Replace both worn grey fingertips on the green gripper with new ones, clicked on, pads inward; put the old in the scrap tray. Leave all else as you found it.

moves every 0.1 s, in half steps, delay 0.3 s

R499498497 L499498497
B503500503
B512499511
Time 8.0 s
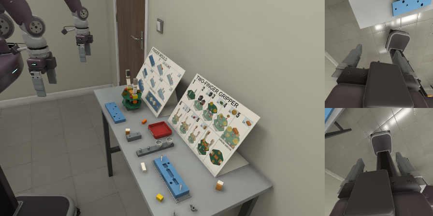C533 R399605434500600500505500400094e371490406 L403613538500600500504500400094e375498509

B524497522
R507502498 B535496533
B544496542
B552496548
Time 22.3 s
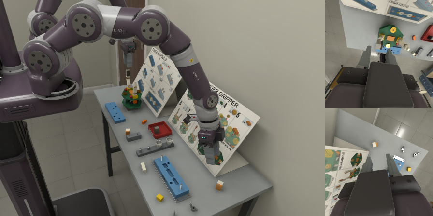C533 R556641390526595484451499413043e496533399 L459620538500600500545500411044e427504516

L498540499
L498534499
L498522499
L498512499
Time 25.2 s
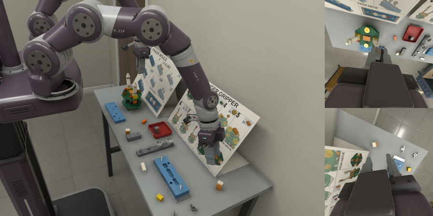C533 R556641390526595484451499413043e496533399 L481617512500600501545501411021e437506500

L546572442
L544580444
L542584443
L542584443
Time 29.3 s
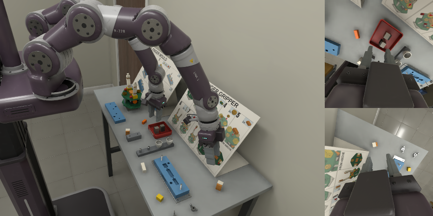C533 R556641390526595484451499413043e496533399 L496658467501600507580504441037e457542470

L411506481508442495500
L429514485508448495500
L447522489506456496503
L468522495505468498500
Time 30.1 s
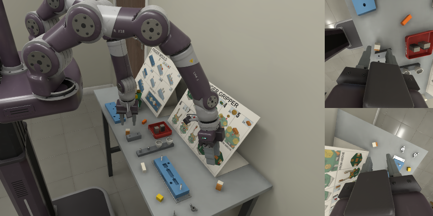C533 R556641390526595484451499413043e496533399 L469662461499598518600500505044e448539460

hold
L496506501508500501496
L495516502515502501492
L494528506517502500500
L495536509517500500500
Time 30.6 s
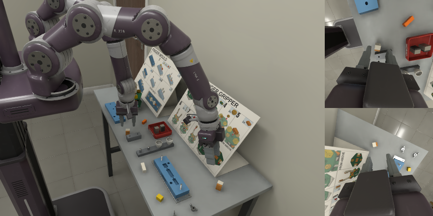C533 R556641390526595484451499413043e496533399 L469663461499598518600500508044e448541459

L494538511511500500500
L496534511503502499496
L497524509500500500500
L497514508
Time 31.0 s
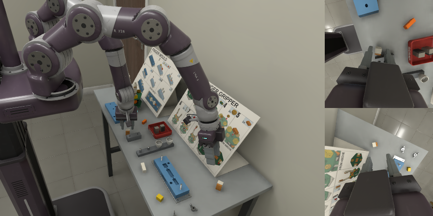C533 R556641390526595484451499413043e496533399 L468671462498595530600500508036e447551455

hold
hold
hold
L497498501500500500468
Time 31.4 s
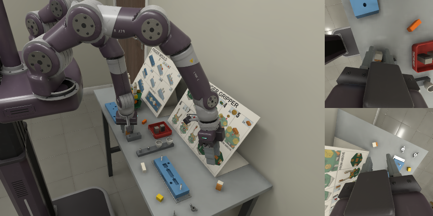C533 R556641390526595484451499413043e496533399 L468675464497595531600500508032e448555455

hold
hold
hold
hold
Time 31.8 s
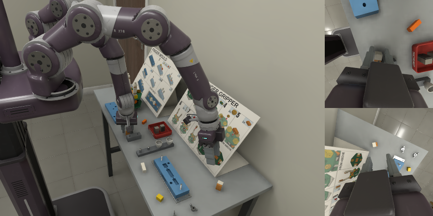C533 R556641390526595484451499413043e496533399 L468675464497595531600500507019e448555455

hold
L498490499
L498478499
L496462501498502499500
Re498502499 L495448502497506501500e502448501
L499436504496518505500
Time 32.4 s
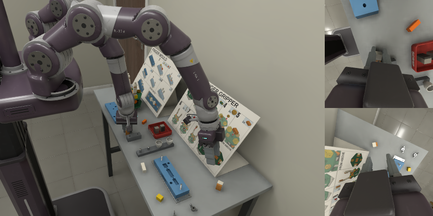C533 R556641390526595484451499413043e496533399 L468674464498595531600500507019e448554455

L499432508495532509500
L499436519490548511500
L502440530487562512500
L504444542487570512500
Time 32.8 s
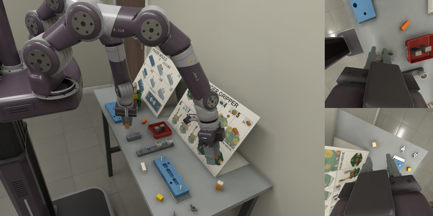C533 R556641390526595484451499413043e496533399 L468662464499596528600502497019e447543456

L503448550487572512500
L502452552486574510500
L502454552487574506500
L502458548490566503500
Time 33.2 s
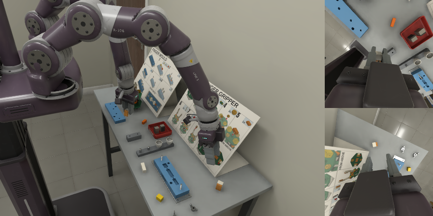C533 R556641390526595484451499413043e496533399 L469649471502598518586507450019e447528465

L502464541491556501500
L502468537493552502500
L502470535494548500500
L501470532492546499500
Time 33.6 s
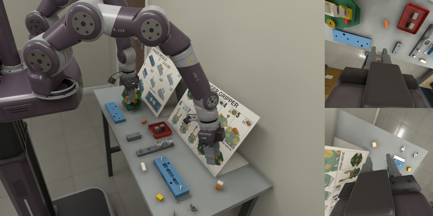C533 R556641390526595484451499413043e496533399 L470640482505600506549503413019e448516478

Re506494500 L501470532492548497500
L501464539493558495500
L502456548492570493500
L504450553491576490500
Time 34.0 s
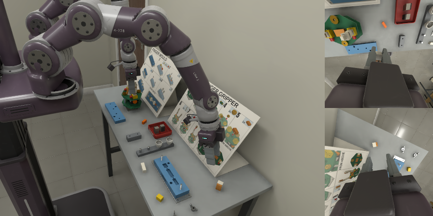C533 R556641390526595484451499413043e496533399 L471633489506600498515498401019e447509488

L504452555491576488500
L501458551493576485500
L501468545494574483500
L502482535494568483500
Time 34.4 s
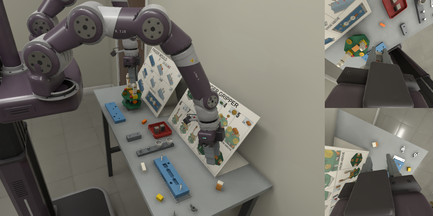C533 R556641390526595484451499413043e497532399 L472623500509599487463492407019e439504498

L502498524495558483500
L502508513497542486500
L498514506499528491500
L496510501500514494500
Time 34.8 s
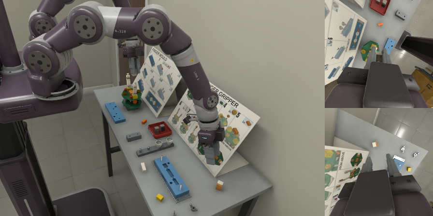C533 R556641390526595484451499413043e497532398 L473618508512596476420495440019e434502507

hold
hold
hold
L498506499
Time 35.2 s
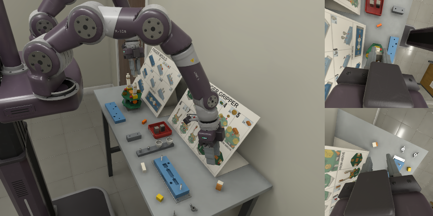C533 R556641390526595484451499413043e497532399 L474620510513595473411500455019e435504510

L498514499
L497520501500502500500
L496526501
L496526501
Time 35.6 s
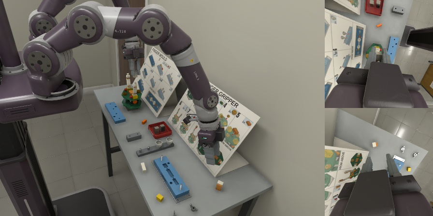C533 R556641390526595484451499413043e497532399 L473621509513595473411500455019e435505510

L497520501
L497516501
L497512501
L497508501
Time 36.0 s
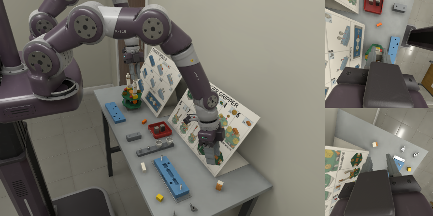C533 R556641390526595484451499413043e497532399 L473627509513595472410499456019e438509512

L498506499
L496504499
hold
hold
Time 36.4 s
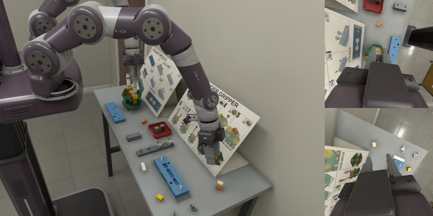C533 R556641390526595484451499413043e497532399 L473629510513595473410500456019e439511512

L497508501
L497514501
L496516501
L496518501
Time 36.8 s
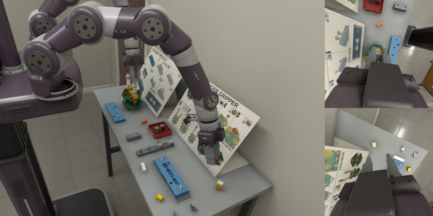C533 R556641390526595484451499413043e497532399 L473629509513595473410500456019e439511512

hold
L496510501
hold
hold
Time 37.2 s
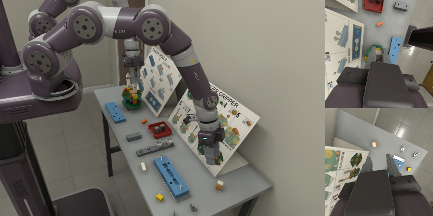C533 R556641390526595484451499413043e497532399 L473631509513595473410500456019e440513513

L496506501
L496502501
L497498501
L497494501
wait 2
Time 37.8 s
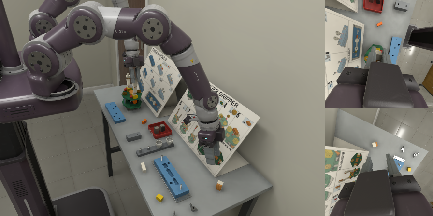C533 R556641390526595484451499413043e497532399 L473631509513595473410500456019e440513513

hold
hold
hold
R502508501 L496496501500500500519
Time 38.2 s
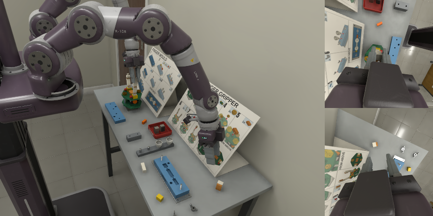C533 R556641390526595484451499413043e497532399 L473631510513595473410499456019e440512513

R507522498501500498500
R518544498 L498490499
R524560498 L498486499
R528568499 L496476499
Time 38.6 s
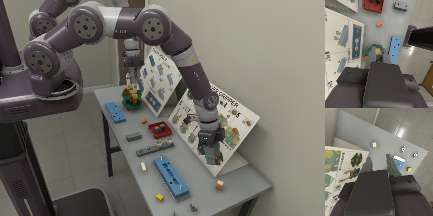C533 R556642390526595484451499413043e497533399 L473631510513595472410499456021e440512513

R528564499 L493464502500498500500
R520548499 L484460509501496503500
R511528500 L470464517503494503500
R504512501 L449472528504488506500
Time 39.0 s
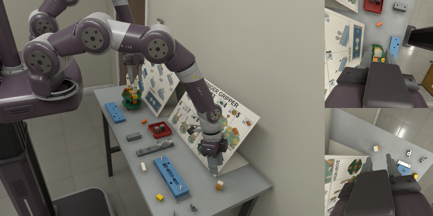C533 R562654390526595485451500413043e501547398 L473627509513595473410499455038e438510512

L432480541504484508500
R497496501501500498500 L420488550505480510500
L413494553509478512500
L410494554509478512500
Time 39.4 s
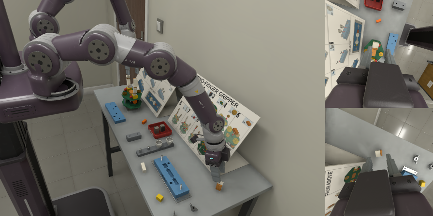C533 R565663390527595485451500413043e502557398 L465619514512596476414498449038e429501513

L409494556509478510500
L407494556509478510500
L408494554509478510500
L408494554511478510500
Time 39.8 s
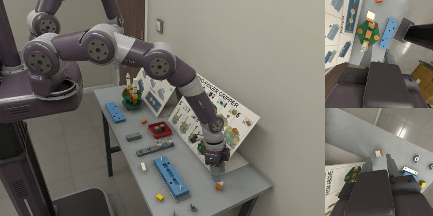C533 R565662390527595485451500413043e502556398 L450617524510598482422496437038e421498517

L407494556511476510500
L409492556509476510500
L410494554509478510500
L418494549510480508500
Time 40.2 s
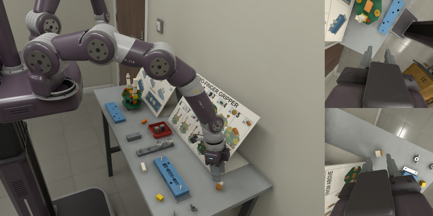C533 R565662390527595485451500413043e502556398 L430616537506599490435496424038e410494521

L432494541511482506500
L449496528507488505500
L468498518505492504500
L484498509
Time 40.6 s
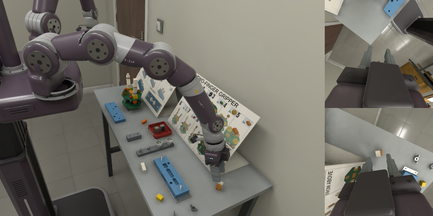C533 R565662390527595485451500413043e502556398 L412614548503600497448498414038e399493525

hold
hold
hold
R501508496
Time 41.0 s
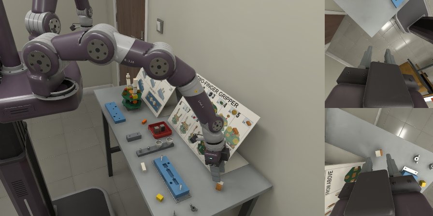C533 R565662390527595485451500413043e502556398 L405614553501600500454501411038e396493526

R504518495500502500500
R506532494
R509540493
R511540493
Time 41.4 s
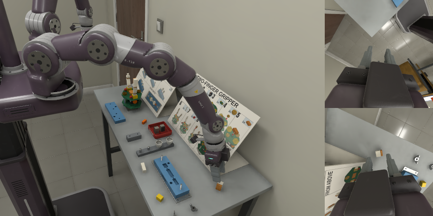C533 R565663390527595485450500413043e502558398 L405614553501600501454501411038e396492526

R508534495500500500497
R504524495
R503512497
hold
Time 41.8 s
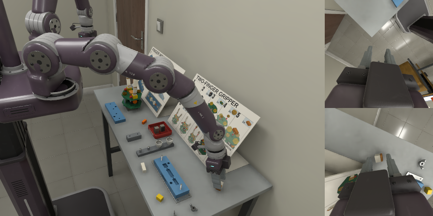C533 R568671388526595485450500414043e502568397 L405614553501600501454501411038e396492526

R498500499
hold
hold
R498498499501500498460
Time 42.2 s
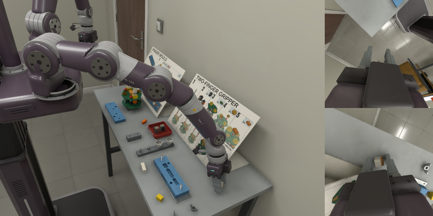C533 R569675388526595485450500414040e502574397 L405614553501600501454501411038e396492526

hold
hold
hold
hold
hold
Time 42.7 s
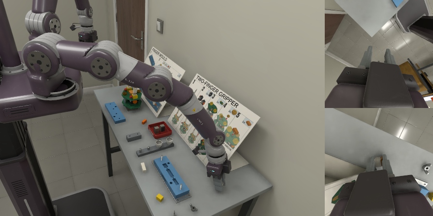C533 R569675388527595485450500414021e502574397 L405614553501600501454501411038e396493526

R496488501
R492478504
R489462507
R482450508499498502500
R475436516499496502500
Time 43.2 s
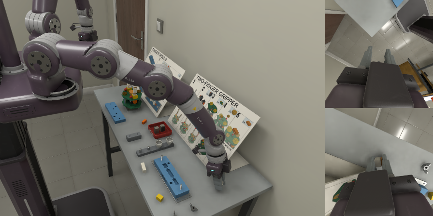C533 R568674388527595485450501414021e502572397 L405614553500600501454501411038e396493526

R469432527499494502500
R459436543501492504500
R451446559501488504500
R444456571501486503500
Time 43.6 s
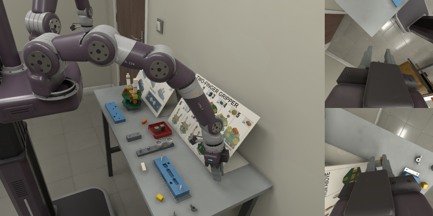C533 R565662391528595485452500412021e502558398 L405614553500600501454501411038e396493526

R441464581501486503500
R439468584501486504500
R438470584501484504500
R438470584501484503500
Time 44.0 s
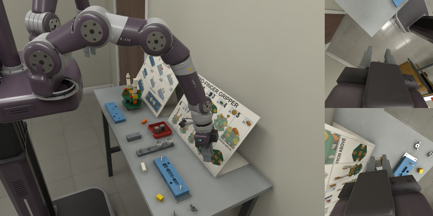C533 R554652405528595488460500408021e498542405 L405614553500600501454501411038e396493526

R437468586501486503500
R438468584501486503500
R438470584501484503500
R438470584501484503500
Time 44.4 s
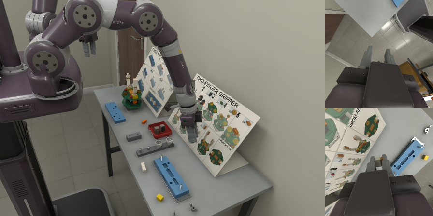C533 R541645423528596491471499404021e491532416 L405614553500600501454501411038e396493526

R438470584501484503500
R438470584501484503500
R438470584501486503500
R438468584502486501500
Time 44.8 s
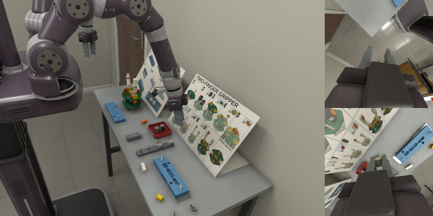C533 R528638442528596494482499402021e481525426 L405614553500600501454501411038e396493526

R438468584502484501500
R439470584501484503500
R440470583501484503500
R440468583502484501500 L499498497
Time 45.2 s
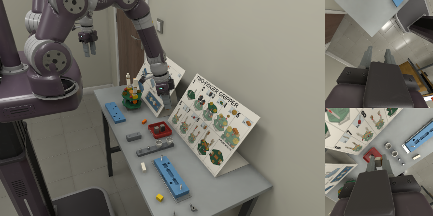C533 R514631461528596498493500400021e470519436 L405614553500600500454501411038e396493526

R439468584500484500500
R439468584500486500500e462488539 Le501500498
R439468584502486501500
R439470584502484501500
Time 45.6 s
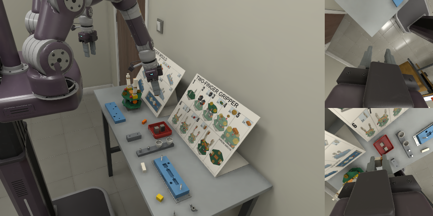C533 R501624479528596501504500400021e461515444 L405614553500600500454501411038e396493526

R440470583502484501500
R439468584502484501500
R439468584502484501500
R440468583502486501500
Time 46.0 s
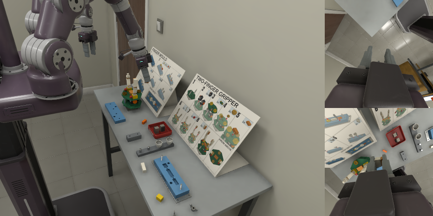C533 R488618498528596504516499401021e452513451 L404614553501600501454501411038e396493526

R440468583501484498500
R440468583503484499500
R442474579503486499500
R450494567503486499500
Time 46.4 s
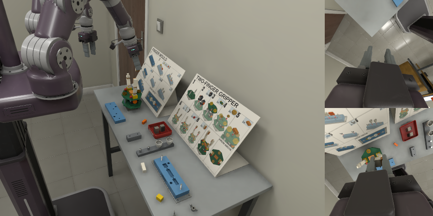C533 R475611517528596507527500404021e444514458 L404614553501600501454501411038e396493526

R462516552501484498500
R478536532501486498500
R488548517503488499500
R494544504503492499500
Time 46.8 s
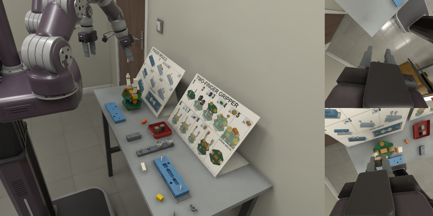C533 R463608533528595511537499407021e437520465 L404614553501600501454501411038e396493525

R498532499502494501500
R499514497
hold
hold
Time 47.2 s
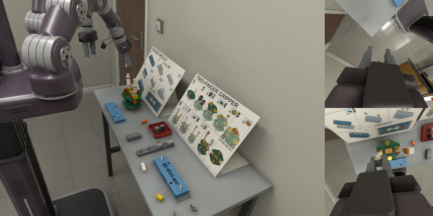C533 R460617537528595513544499410021e435528470 L405614553501600500454501411038e396492525

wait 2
R502498494
hold
R500498494
hold
